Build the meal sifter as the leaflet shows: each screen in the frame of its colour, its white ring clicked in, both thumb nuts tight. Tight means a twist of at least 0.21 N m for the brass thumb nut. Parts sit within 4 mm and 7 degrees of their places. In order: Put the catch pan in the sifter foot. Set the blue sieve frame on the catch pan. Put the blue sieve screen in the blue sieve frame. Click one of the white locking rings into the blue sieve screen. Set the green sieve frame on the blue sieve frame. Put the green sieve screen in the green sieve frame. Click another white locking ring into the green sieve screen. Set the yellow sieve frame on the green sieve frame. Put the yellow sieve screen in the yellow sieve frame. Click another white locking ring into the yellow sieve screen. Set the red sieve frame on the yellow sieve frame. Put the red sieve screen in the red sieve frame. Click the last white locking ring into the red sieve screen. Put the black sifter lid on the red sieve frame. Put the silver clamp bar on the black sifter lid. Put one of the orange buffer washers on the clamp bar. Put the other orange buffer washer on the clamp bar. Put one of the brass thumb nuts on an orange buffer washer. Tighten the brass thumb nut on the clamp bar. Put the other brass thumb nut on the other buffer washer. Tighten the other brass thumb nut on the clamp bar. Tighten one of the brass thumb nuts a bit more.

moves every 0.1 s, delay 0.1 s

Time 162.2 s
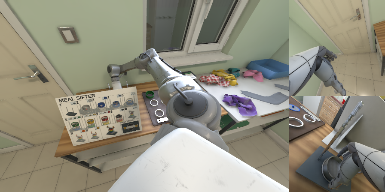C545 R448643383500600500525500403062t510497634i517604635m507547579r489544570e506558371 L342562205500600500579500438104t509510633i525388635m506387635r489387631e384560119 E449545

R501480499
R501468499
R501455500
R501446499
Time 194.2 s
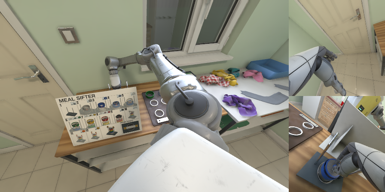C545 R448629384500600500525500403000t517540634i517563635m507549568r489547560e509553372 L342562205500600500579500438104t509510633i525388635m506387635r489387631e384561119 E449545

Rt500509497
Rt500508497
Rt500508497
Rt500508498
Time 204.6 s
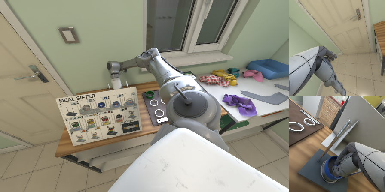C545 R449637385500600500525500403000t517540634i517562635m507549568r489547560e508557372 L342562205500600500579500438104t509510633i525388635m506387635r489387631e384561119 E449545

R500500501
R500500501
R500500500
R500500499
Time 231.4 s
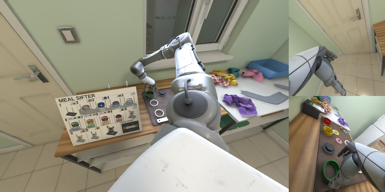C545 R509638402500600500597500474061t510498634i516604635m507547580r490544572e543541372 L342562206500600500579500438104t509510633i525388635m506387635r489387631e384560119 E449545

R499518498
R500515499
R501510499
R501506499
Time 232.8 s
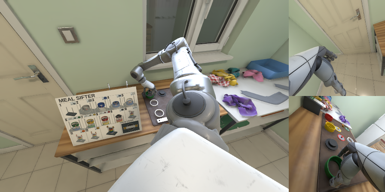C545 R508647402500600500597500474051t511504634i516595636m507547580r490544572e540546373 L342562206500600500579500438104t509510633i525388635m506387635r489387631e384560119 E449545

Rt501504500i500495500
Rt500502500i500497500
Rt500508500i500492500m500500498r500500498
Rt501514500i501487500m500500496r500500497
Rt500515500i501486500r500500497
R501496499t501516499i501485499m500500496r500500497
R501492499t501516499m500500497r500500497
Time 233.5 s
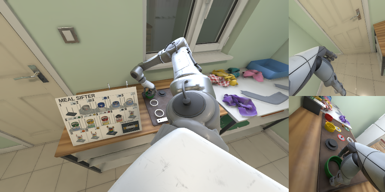C545 R508647401500600500597500474047t511507634i517593636m507547577r490544569e540546373 L342562206500600500579500438104t509510633i525388635m506387635r489387631e384560119 E449545

R501485499t501515499m500500497r500500497
R500478499t500515499m500500497r500500497
R500477500t500515500m500500497r500500497
R501481500t501516500m500500497r500501497
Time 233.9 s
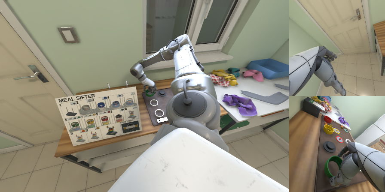C545 R508640401500600500597500474047t511507634i517593635m507547573r490544565e542542372 L342562205500600500579500438104t509510633i525388635m506387635r489387631e384560119 E449545

R501488499t501516500m500500497r500501497
R500494499t501516500m500501497
Rt501516499r499501498
Rt501516499m500501498
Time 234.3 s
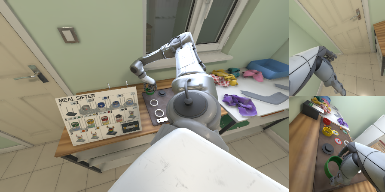C545 R508636401500600500597500474047t511507634i517592635m507547569r490545562e544540372 L342562206500600500579500438104t509510633i525388635m506387635r489387631e384560119 E449545

R501499499t501516499m500501499r500501499
Rt500515500r500501499
R500498499t500515500
R494489498500504500500t500515500
R487478496500509500500t501516499
R480467494500514500500t501516499
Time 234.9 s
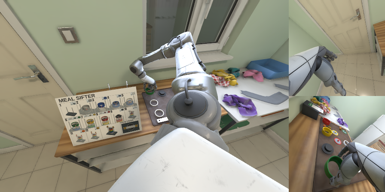C545 R507634401500600500596500472048t511507634i517593635m507549568r489546560e543539372 L342561206500600500579500438104t509510633i525388635m506387635r489387631e384560119 E449545

R475460492500518500500t501516499
R472456491500519500500t500515500e486488501
R472455491500519500500t500515500
R472456492500520500500t500515500
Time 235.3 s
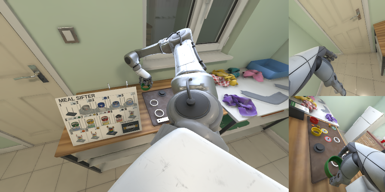C545 R497619398500600500587500450048t511507634i517593635m507549568r489546560e540535372 L342562205500600500579500438104t509510633i525388635m506387635r489387631e384560119 E449545

R472456492500520500500t501516499
R472456492499520500500t501516499
R472456491499519500500t500516499
R469459490500519500500t500515499
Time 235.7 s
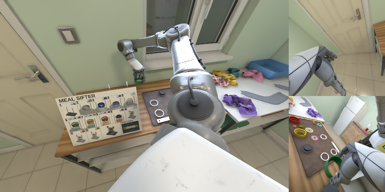C545 R485600395500600500569500427048t511507634i517593635m507549568r489546560e535531372 L342562205500600500579500438104t509510633i525388635m506387635r489387631e384561119 E449545

R466464490500519500500t500515500
R459474488500520501500t500515500
R452486486500519501500t500516500
R451503485500516500500t500516499e466507500
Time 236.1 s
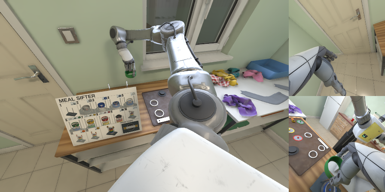C545 R470585391500600500546500411048t511507634i517593635m507549568r489546560e528529372 L342562206500600500579500438104t509510633i525388635m506387635r489387631e384561119 E449545

R454519486500513500500t500516499e466513500
R466536490500509501500t500516499e472519501
R479548494500505501500t500515499
R492555497500503501500t500515499
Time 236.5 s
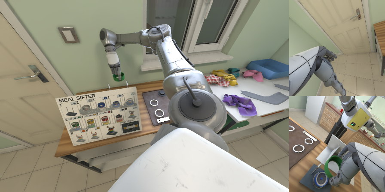C545 R452592386501600500528499404048t511507634i517593635m507549568r489546560e515533372 L342562205500600500579500438104t509510633i525388635m506387635r489387631e384560119 E449545

R498557498t500515500
R501552499t500516500
R501545499t500516500
R501534500t500516499
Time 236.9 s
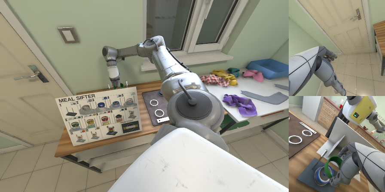C545 R449615384501600499525499403048t511507634i517593635m507549568r489546560e511545373 L342562205500600500579500438104t509510633i525388635m506387635r489387631e384561119 E449545

R502524499t500516499
R502513499t500516499
R501506499t500515499
R500502500t500515499
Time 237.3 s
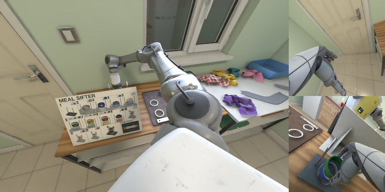C545 R449626385501600499525499403048t511507634i517593635m507549568r489546560e510551372 L342562205500600500579500438104t509510633i525388635m506387635r489387631e384561119 E449545

Rt500515500
Rt500516500
Rt500516500
Rt500516499
Rt500516499
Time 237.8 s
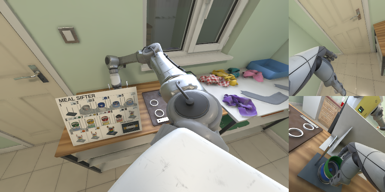C545 R449627385500600500525500403048t511507634i517593635m507549568r489546560e510551372 L342562205500600500579500438104t509510633i525388635m506387635r489387631e384560119 E449545

Rt500516499
Rt500515499
Rt500515499
Rt500515500
R501501499t500516500
R501503499t500516500
R501503499t500516499
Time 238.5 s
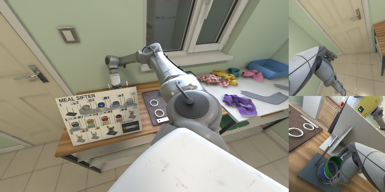C545 R449627385500600500525500403048t511507634i517593635m507549568r489546560e510552372 L342562205500600500579500438104t509510633i525388635m506387635r489387631e384561119 E449545

R501503499t500516499
R501503499t500516499
R502504500t500515499
R501504499t500515499
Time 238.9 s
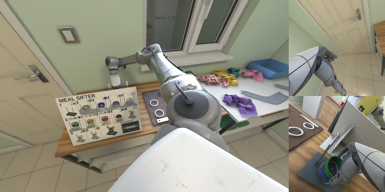C545 R449629385500600500525500403048t511507634i517593635m507549568r489546560e509553372 L342562205500600500579500438104t509510633i525388635m506387635r489387631e384561119 E449545

R501504498t500515500
Rt500516500
R501500499t500516500
Rt500516499
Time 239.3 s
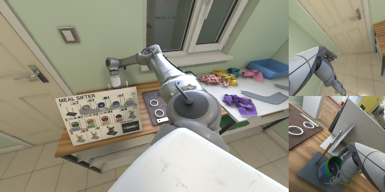C545 R449631384500600500525500403048t511507634i517592635m507549568r489546560e509553372 L342562205500600500579500438104t509510633i525388635m506387635r489387631e384561119 E449545

Rt500516499
Rt500513500i501487500
Rt500505500i500495500
Rt500499500i500501500
hold
Rt500499500
Ri500501500
Rt500498500i500502500
Rt499494500i500508500m500499502r500499502
Rt499493500m500499506r500499506
Rt500496500i500505500r500499507
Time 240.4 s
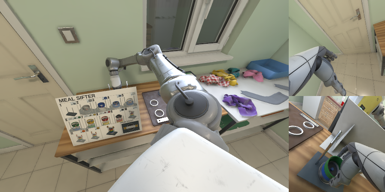C545 R449631384500600500525500403056t511501634i516599635m507548569r489546561e509553372 L342562205500600500579500438104t509510633i525388635m506387635r489387631e384561119 E449545

Rm500500507r500499506
R501497499t501502500m500500506r500499505
R501494499m500500506r500499504
R501485500
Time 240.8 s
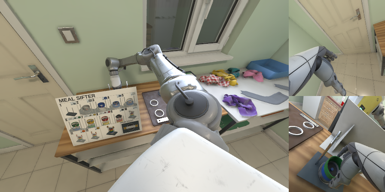C545 R449630384500600500525500403059t510500634i516602635m507547577r489544569e509553372 L342562205500600500579500438104t509510633i525388635m506387635r489387631e384560119 E449545

R501476500i500498500r500499502
R501462500t501504500i500495500
R501450499t501507500i500492500
R503443500500500500500t502510500i500490500
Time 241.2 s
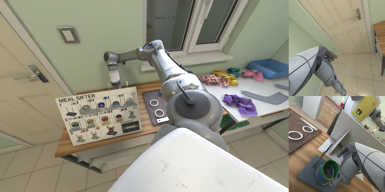C545 R449618384500600500525500403055t511502634i517599635m507547580r489543571e511548373 L342562205500600500579500438104t509510633i525388635m506387635r489387631e384560119 E449545

R505442501t502511500i500489500e503471499
R513446507t502511500i500489500
R523453512500499500500t502511500i500489500
R536465518500498500500t502509500i500489500
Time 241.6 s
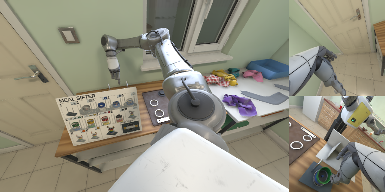C545 R452595387500600500525500403035t513515634i517585635m507547580r489543572e515536373 L342562205500600500579500438104t509510633i525388635m506387635r489387631e384561119 E449545

R546479522t501508500i499489500
R552493518499498499500t501507500i500489500
R556503510t501507500i500495500
R557510502
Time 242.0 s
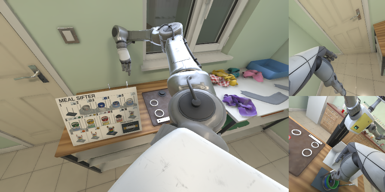C545 R471587394499600500528500404019t514525634i516572635m507547580r489543572e528530372 L342562205500600500579500438104t509510633i525388635m506387635r489387631e384561119 E449545

R556514496t500502500i501495499m500500499r500500499
R555515492t500498500i500499500m500499500r500501500
R555516490t500501500i499499500
R554517489t500501500i499501500m500500501
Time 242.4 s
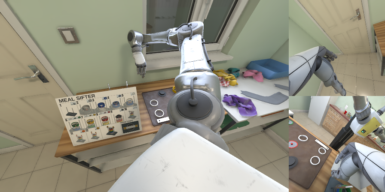C545 R495593393500600500528500404015t515527634i517569635m507547580r489544571e548529369 L342562205500600500579500438104t509510633i525388635m506387635r489387631e384561119 E449545

R554517489t500507499i500494499m500500499r500500499
R554517490t500501500i500499500m500501500r500499500
R555517490t500501500
R554516489t500505499i501496499m500500499r500500499
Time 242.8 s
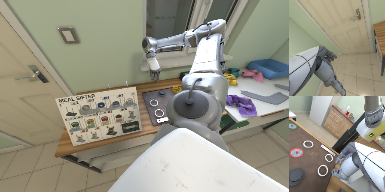C545 R518601389500600500528500404010t515531634i517567635m507547579r489543571e566527362 L341562206500600500579500438104t509510633i525388635m506387635r489387631e384561119 E449545

R554516489t500501500i500502500m500500501r501500500
R554517489t500502500i500498500m499500500
R554516490t500498501i499504501m500500501r500500501
R554516490
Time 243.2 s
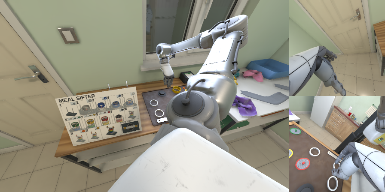C545 R540609385500600500528500404009t516533634i517567635m507547580r490543571e579523354 L341562206500600500579500438104t509510633i525388635m506387635r489387631e384561119 E449545

R554516489
R554517489e517494483
R554516489
R554516490
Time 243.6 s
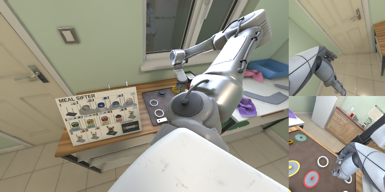C545 R563616381500600499528500404011t515532634i516569635m507547580r489543572e587520346 L341562206500600500579500438104t509510633i525388635m506387635r489387631e384561119 E449545

R554517489
R554517489
R554516489
R554516489
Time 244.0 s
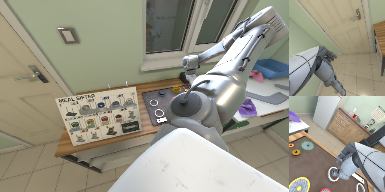C545 R586624377500600499528499404011t515532634i516569635m507547580r489543572e591518341 L341562206500600500579500438104t509510633i525388635m506387635r489387631e383561119 E449545

R554516489
R554516490
R553516490
R549514490e493506510
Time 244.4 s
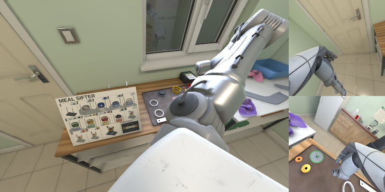C545 R609631373500600499528499404011t515532634i516569635m507547580r489543572e591518342 L341562206500600500579500438104t509510633i525388635m506387635r489387631e383561119 E449545

R542512491e493509511
R533510492e495509508
R524507495
R515504496
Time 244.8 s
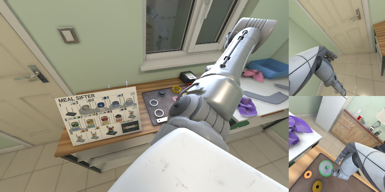C545 R625636370500600499528499404011t515532634i516569635m507547580r489543572e588522346 L341561206500600500579500438104t509510633i525388635m506387635r489387631e383560119 E449545

R507502498
R503500498
hold
hold
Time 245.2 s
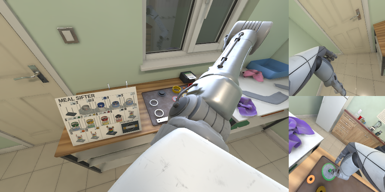C545 R629637369500600499528499404011t515532634i516569635m507547580r489543572e588523347 L341561206500600500579500438104t509510633i525388635m506387635r489387631e383560119 E449545

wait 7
R500499499
hold
hold
R498511499
R497522499
R498525499
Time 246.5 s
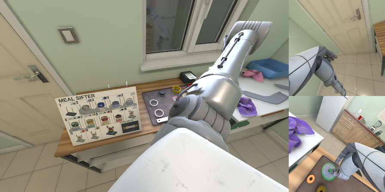C545 R628639369500600500528500404011t515532634i516569635m507547580r489543572e588524347 L341562206500600500579500438104t509510633i525388635m506387635r489387631e383560120 E449545

R499519499
R500512499
R500506499
hold
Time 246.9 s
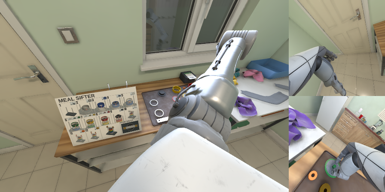C545 R627648369500600499528499404011t515532634i516569635m507547580r489543572e586531350 L341561206500600500579500438104t509510633i525388635m506387635r489387631e383560119 E449545

hold
Rt500502500i500498500
Rt501505500i501495500
hold
Rt501505500i501495500
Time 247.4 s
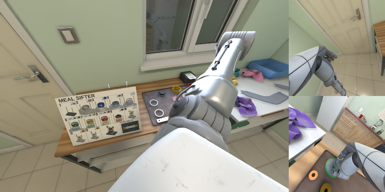C545 R627648369500600500528499404008t516533634i517568636m507547580r489543572e586532351 L341561206500600500579500438104t509510633i525388635m506387635r489387631e383560119 E449545

Rt501504500i500495500
Rt501504500i500495500
Rt500500499i500498500
Rt500504499i501495498m500500499r500500499
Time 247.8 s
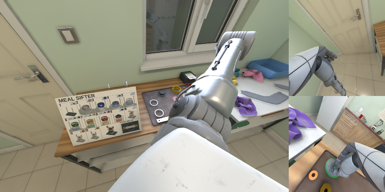C545 R627648369500600500528499404002t516538634i517563636m507547580r489543572e586532351 L341561206500600500579500438104t509510633i525388635m506387635r489387631e383560119 E449545

Rt501509497i502491496m500500496r500500497
Rt501511497i502491496
Rt501511497i501491497m500500496r500500497
Rt501510497m500500497r500500497
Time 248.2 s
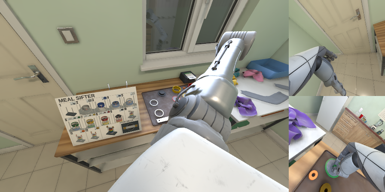C545 R627648369500600500528499404000t517538634i518562635m507547577r489543569e586532351 L341561206500600500579500438104t509510633i525388635m506387635r489387631e383560119 E449545

R501496498t501509497m500500497r500500497
R501491498t501509497m500500497r500500497
R500484499t501509498i502490497m500500497r500501497
R500478499t501509498m500500497r500501497
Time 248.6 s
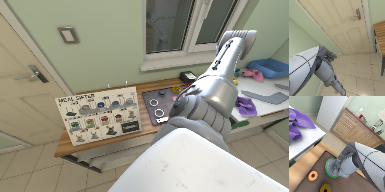C545 R628647369500600500528500404000t517539634i517562635m507547573r489543566e587530350 L341561206500600500579500438104t509510633i525388635m506387635r489387631e383560119 E449545

R500478499t500509498m500500497r500501497
R500482499t500509497m500500497r500501497
R500489499t500509497m500501497
R500494499t500509497r500501499
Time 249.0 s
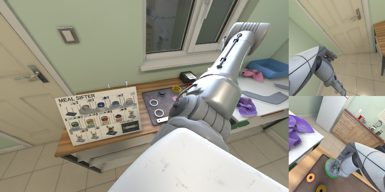C545 R628639369500600500528500404000t517539634i518562636m507548570r489545562e588524347 L341562206500600500579500438104t509510633i525388635m506387635r489387631e383560119 E449545

Rt500509497r500502499
Rt500509497
Rt500509497
Rt500509497
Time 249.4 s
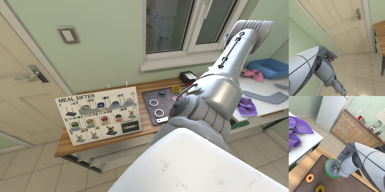C545 R627637369500600500528500404000t517539634i518562636m507549568r489547560e588523346 L341561206500600500579500438104t509510633i525388635m506387635r489387631e383560119 E449545

R499499499t500509497
R492496501t501509497
R482493503t501509497
R470489504t501509497
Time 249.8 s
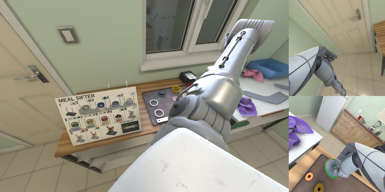C545 R625637370500600500528500404000t517539634i518562636m507549568r489547560e588522346 L341561206500600500579500438104t509510633i525388635m506387635r489387631e383560119 E449545

R461486505t501509498
R454483508t501509498
R449482509t501509497
R447482509t501510497
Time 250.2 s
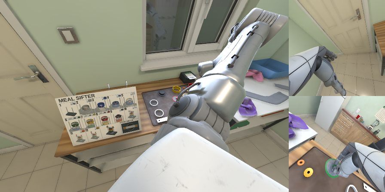C545 R608631373501600500528500404001t517538634i518562636m507549568r489547560e589517343 L341562206500600500579500438104t509510633i525388635m506387635r489387631e383560119 E449545

R447482508
R447482509t501509497
R447482509
R447482509
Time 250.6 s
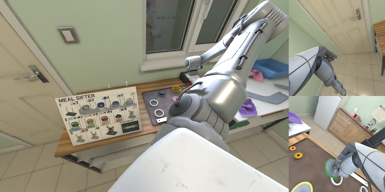C545 R585623377501600500528500404000t517539634i518562636m507549568r489547560e588514342 L341561206500600500579500438104t509510633i525388635m506387635r489387631e383560119 E449545

R447482508
R447482508
R447482509500500501500
R447482509
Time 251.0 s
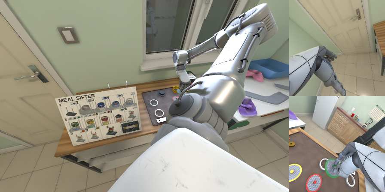C545 R563615381501600500528500404000t517539634i518562636m507549568r489547560e586516345 L341561206500600500579500438104t509510633i525388635m506387635r489387631e383560119 E449545

R447482509
R447482509
R447482509
R447482509
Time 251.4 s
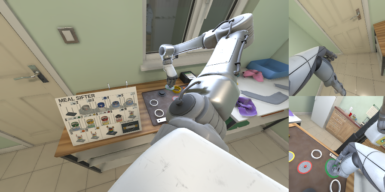C545 R540608385500600500529500404000t517539634i518562636m507549568r489547560e581522352 L341561206500600500579500438104t509510633i525388635m506387635r489387631e383560119 E449545

R447482508
R447482508
R447482508
R447481509e462514521
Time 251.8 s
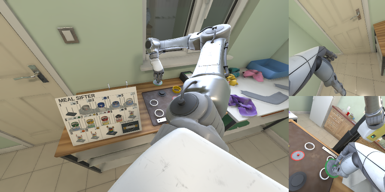C545 R517600388500600500528500404000t517539634i518562636m507549568r489547560e571530361 L341562206500600500579500438104t509510633i525388635m506387635r489387631e384560119 E449545

R447481509
R447482508
R448482508
R448482507
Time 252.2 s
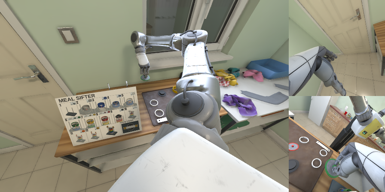C545 R494592392500600499528499404000t517539634i518562636m507549568r489547560e554536369 L341562206500600500579500438104t509510633i525388635m506387635r489387631e384560119 E449545

R447484505e447499510
R446487501e447494506
R445490495501501501500e449493503
R447498487e455494500
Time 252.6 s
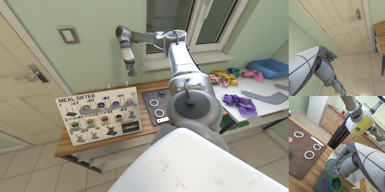C545 R472586394500600499528499404000t517539634i518562636m507549568r489547560e533537373 L342562205500600500579500438104t509510633i525388635m506387635r489387631e384560119 E449545

R450506480501502500500
R459521479
R468535481500501501500
R481547488
